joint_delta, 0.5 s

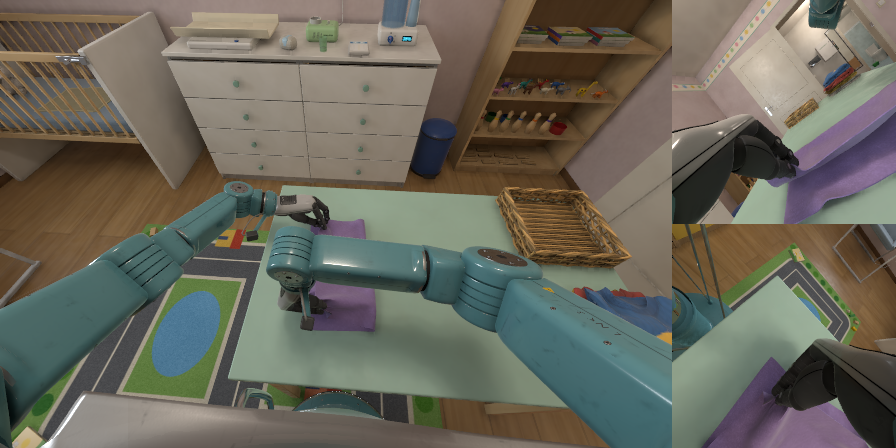R joints 60 -4 -87 88 49 -91 0, 325 60 827, 5 -57 -82, 4 82 -57, 0, tips 7 41 124, 18 44 123, 4 54 127. L joints 52 18 -48 39 124 -62 -96, 559 80 825, 5 -57 -82, -24 79 -56, 0, tips 13 -42 125, 24 -47 125, 4 -52 127. Torso joints 327. Base. Camera 136 6 1375, 61 5 -79, 9 -100 0

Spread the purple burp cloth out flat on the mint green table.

R487477487454488526490500t510521493i501491496m501490495 L509477512418505465447500t505476491i496513494m501511495 B500500500
